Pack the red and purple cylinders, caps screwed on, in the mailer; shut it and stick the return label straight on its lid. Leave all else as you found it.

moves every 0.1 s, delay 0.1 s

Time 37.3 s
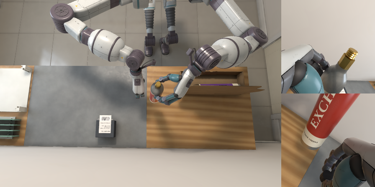C579 R496777306500600500499500400016t521540653i535579655m509573653e395714390 L523703295417556503504499600053t520479653i533406655m508406654e655734368

L536481538500510500500e530502519
L538482537500510500500e530505520
Rt505525492i497484495m500491496 L541487534500509500500e531507522
L543490531500509500500
L547493527500509500500
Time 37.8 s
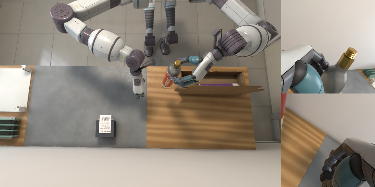C579 R496777306500600500499500400016t521539653i535579655m509573653e395714390 L543696314419557516519500598053t520479653i533406655m508406654e671737379

L549497521500509500500
L546501514500508500500t507462490
L540503509500506500500e519512519
L529503505500505500500e514508515
L519502503
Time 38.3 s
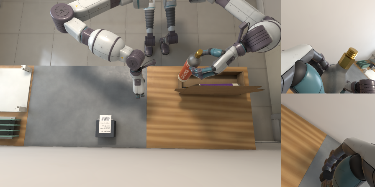C579 R496777306499600500499500400016t522539653i535579655m509573653e396714390 L565697322421557524530501595053t521479653i533406655m508407654e682743390

L509500501500502500500
L503499500
hold
hold
hold
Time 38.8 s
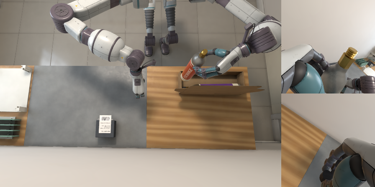C579 R496777306499600501499501400016t522539653i535579655m509573653e396714390 L567698322422557525532501595053t521479653i533406655m508407654e683744391

hold
hold
R500499501 L500498501
hold
hold
L501498501
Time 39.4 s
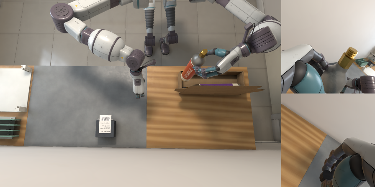C579 R496777306499600500499500400016t522539653i535579655m509573653e396713390 L567698322422557525532501595053t521479653i533406655m508407654e683744391

hold
R499498503
R499496506
R499491513i496483494
R499487520
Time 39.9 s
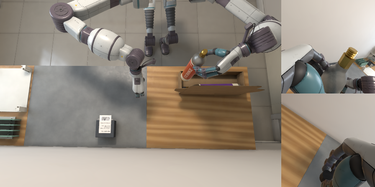C579 R496775309499600500499500400016t522539653i535579655m509573653e394713392 L567698322422557525532501595053t521479653i533406655m508407654e683744391

R498483525
R497482526e491500514
R498485522t504527490i498482494
R498490516t504531488i497480493m499489495
R499494509t505534486i497479492m499488494
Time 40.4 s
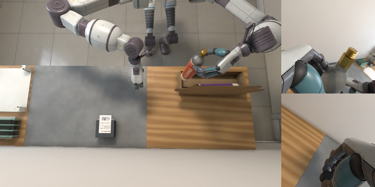C579 R494768320500600500499500400016t521539653i534579655m509573653e390712398 L567698322422557525532501595053t521479653i533406655m508407654e683744391

R500497504
Rt505533487
hold
hold
B499501501
B498505504
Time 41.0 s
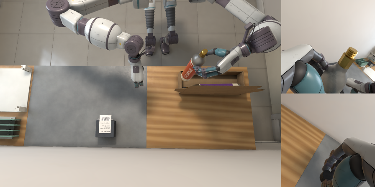C579 R494767321499600500499500400016t521540653i534579655m509573653e390712398 L567698322422557525531501595053t521479653i533406655m508407654e683744391

B496511510
B493517515
B490522520
B488527524
B486530527
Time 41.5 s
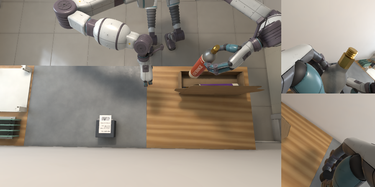C579 R513767324500600501505501400016t521540653i534579655m509573653e405712395 L586698329421557521526501597053t521479653i533406655m508407654e698744405

Lt505461490 B485533530
B484535532
B484536533
B483536533
B484536533
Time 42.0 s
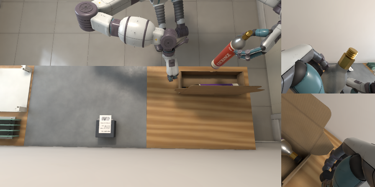C579 R550767333499600500516501401016t521540653i534579655m509573653e434712391 L622698347419557511514501599053t521479653i533406655m508407654e724744435

B484535532
B486532529
B487528526
B489524523
B491520518
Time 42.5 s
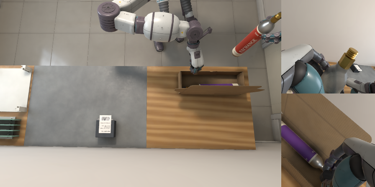C579 R582767344499600500526501404016t521540653i534579655m509573653e461712390 L652698366418557503504501600053t521479653i533406655m508407654e744744464

B494515513
B496509508
hold
hold
L498499498
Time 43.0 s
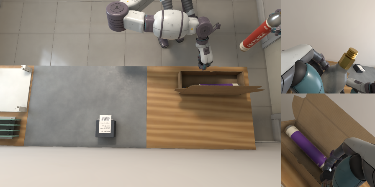C579 R590767348499600500529500404016t521540653i534579655m509573653e467712390 L659698371418557501501501600053t521479653i533406655m508407654e749744471

L500501495
L501504490
L501508480
L499513469
L498517460
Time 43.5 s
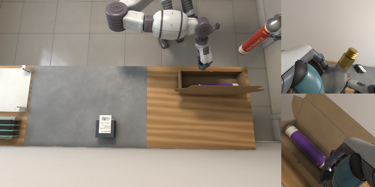C579 R590767348499600500529500404016t521540653i534579655m509573653e467712390 L659702362418557501502501600053t521479653i533406655m508407654e746746466

L498519455
L498520453e484505474
L498520454e484505476
L499518459e484504477
L499515465
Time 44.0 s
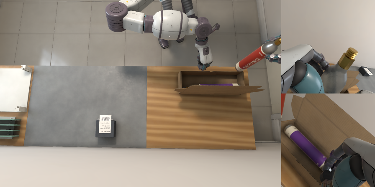C579 R590767348499600500529500404016t521540653i534579655m509573653e467712390 L658713338418557502502500600053t521479653i533406655m508407654e737750452

L499510475
L499505485
L500501494
hold
hold
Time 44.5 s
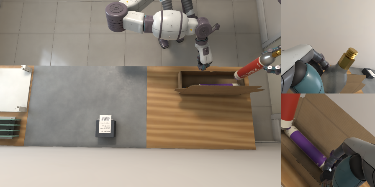C579 R590767348499600500529500404016t521540653i534579655m509573653e467712390 L658717330418557501502501600053t521479653i533406655m508407654e734751447

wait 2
Ri496478492m499488495
L501497501
hold
L501497501
hold
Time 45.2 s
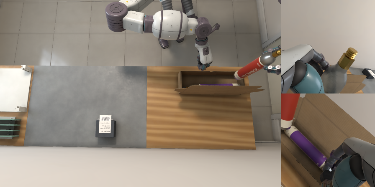C579 R590767348499600500529500404016t521540653i533579655m509573654e467712390 L658717331418557501501501600053t521479653i533406655m508407654e734751447

hold
L501503500
L502508499
L503517499
L502523499
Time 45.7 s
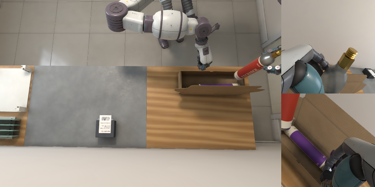C579 R590767348499600500529500404016t521540653i533579655m509573654e467712390 L658719330418557501501501600053t521479653i533406655m508407654e734753448

L501529500e504516508
L500529501e504515508
L501528501e503516508
L501525501e502515507
L500520501e501512505
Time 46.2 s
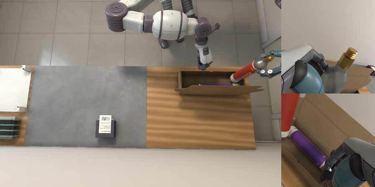C579 R590767348499600500529500404016t521540653i533579655m509573654e467712390 L659735330418557501501501600053t521479653i533406655m508407654e736762452

L500515501e500510503
L500508500e500505502
L500504500e500503501
L500500501
hold
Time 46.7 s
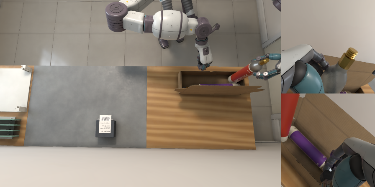C579 R590767348499600500529501404016t521540653i533579655m509573654e467712390 L659742330418557500501501600053t521479653i533406655m508407654e736765453

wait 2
L500500500t503480497i499510499m500509498
Lt499500500i500501500m500501500
Lt500501500i500499500m500499500
hold
Lt500499500i500499500m500499500
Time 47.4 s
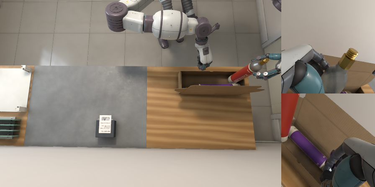C579 R590767348499600500529500404016t521540653i533579655m509573654e467712390 L659742330418557500501501600057t520482653i533404655m508405655e736765453

Lt501500500i500499500m500499500
Lt501504500i500495500m500495500
Lt501508500i500491500m500491500
Li500490500m500489500
Lt500504500i500495500m500494500
Rt504532487i497477491 Li500500499m500499500
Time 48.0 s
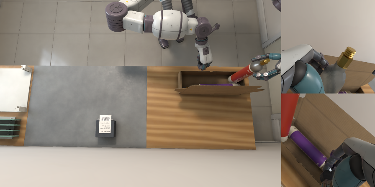C579 R590767348499600500529500404016t521540653i533579655m509573654e467712390 L659742330418557501501501600074t521489653i533394655m509395655e736765453

Lt500499500i500502500
hold
hold
hold
hold
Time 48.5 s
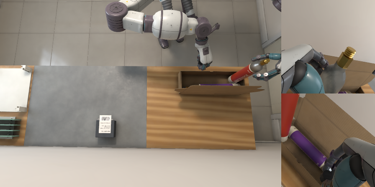C579 R590767348499600500529500404016t520540653i534578655m509573654e467712390 L659742330418557501501501600073t521488653i533396655m509395655e736765453

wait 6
L500501500
hold
hold
hold
Rt506532488 L499501500
L498501499
L497502499
hold
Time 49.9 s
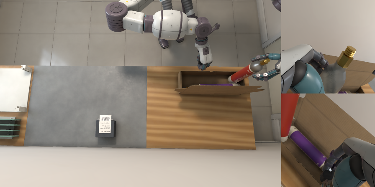C579 R590767348499600500529500404016t520540653i534578655m509573654e467712390 L658742330418557501501501600073t521488653i533396655m509395655e735766453

L499501500
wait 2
Lt500497500i500503500m501504500
Lt500496500i500505500m501505500
Lt500496500m500505500
Lt500496500i500505500m500505500
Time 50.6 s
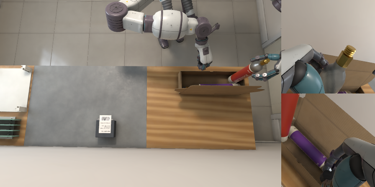C579 R590767348499600500529500404016t520540653i534578655m509573654e467712390 L658743330418557501501501600066t521486653i533399655m509399655e735766453

Lt500496500i500505500m500505500
Lt500496500i500505500m500505500
Lt500496500i500505500m500505500
Lt500501500i500505500m500501500
Lt500499500i500501500m500501500
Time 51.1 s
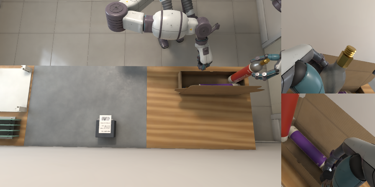C579 R590767348499600500529500404016t520540653i534578655m509573654e467712390 L658743330418557501501501600057t521482654i533406655m509404655e735766453

Rt507533488 Lt501485498i500506499m500507498
Lt502470494i499512497m499514496
Lt503462490i498518496m499519494
Lt503463491
Lt503462490i498520496m499521494
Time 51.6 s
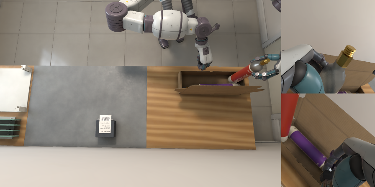C579 R590767348499600500529500404016t521539653i534578655m509573654e467712390 L658743330418557501501501600053t521479653i533407654m509405654e735766453

Rt506534486i496477491
hold
hold
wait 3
R498496499500501498500 L496500501500500498500
R495490497500502496500 L491500501500500496500
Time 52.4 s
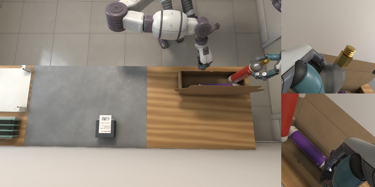C579 R590767348500600500529500404016t521540653i534579655m509573654e467712390 L658743330418557501501501600053t521479653i533407654m509405654e735765453

R489481494501503492500 L482500502500500493500
R485474492502504489500 L473500503500500490500
R481467490502505485500 L467501502500500487500e495477487
R479463488502506483500 L465502501500500485500
R478462487502507483500 L465504501501500485500
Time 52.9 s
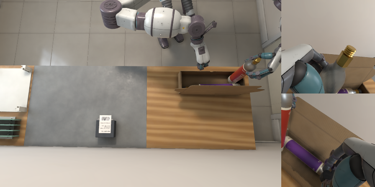C579 R584754344519598502522498402016t521540653i534579655m509573654e455717400 L646742331428570500501501600053t521479653i533407654m509405654e733756447

R479461487502507483500 L465506501501500486500
R480462488502507482500 L467508500500500487500
R480462488502506482500 L468510500500500488500
R479462488502506483500 L469512501501500491500e486487484
R480463488502507483500 L470514500501500494500e487491486
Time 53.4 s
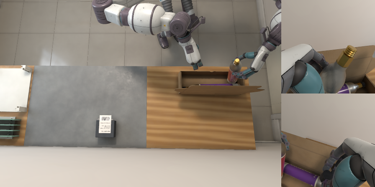C579 R574733338549587502509497400016t521540653i534579655m509573654e445724411 L629745331447585500502501600053t521479653i533407654m509405654e726748438

R483467489502506484500 L471516500
R486472491502505487500 L472518500
R490480493501504490500 L474519501
R494488496499500494500 L477518501m500519495
R497494497489489497500 L484514500
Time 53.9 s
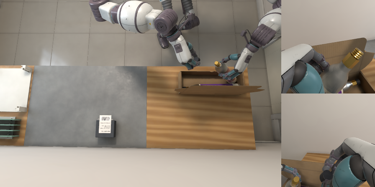C579 R567717333568573499500500400016t521540653i534579655m509573654e441728416 L614753331451587500502501600053t522480653i533407655m509406654e719749432

R499498499478477499500 L490510499
R500501499474473500500 L495506499
R500501499476475500500
R501501500478477500500
R501500500479478500500
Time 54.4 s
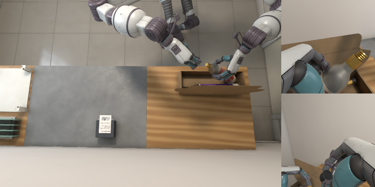C579 R566716332569573499537464414016t521540653i534579655m509573654e437735420 L609756331451587500502501600053t522480653i534407655m510406654e718750430

R501501500479478500500
R500501499480478500500
R501501499480478500500
R501501500479477500500
R502501500478476500500
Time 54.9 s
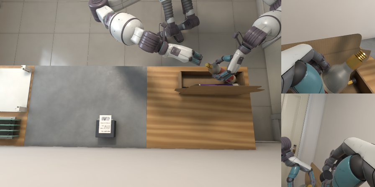C579 R566716332569573498564439453016t521540653i534579655m509573654e439734418 L609756331451587500502501600053t522480653i533407655m510406654e718750430

R501500500478476500500
R502500500481478500500e512493481
R501501500484481500500
R502502500485483501500
R501501500485483501500e513497481
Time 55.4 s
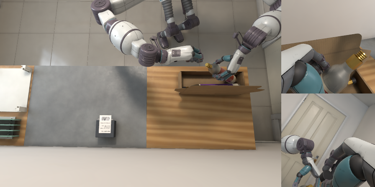C579 R566716332569572498572431503016t521540653i534579655m509573654e444731410 L609756331451587500502501600053t522480653i534407655m510406654e718750430

R502500500484482501500e515503478
R502502500481479501500e519504474
R502501500478475501500
R502501500474471501500
R502501500470467502500e534490465
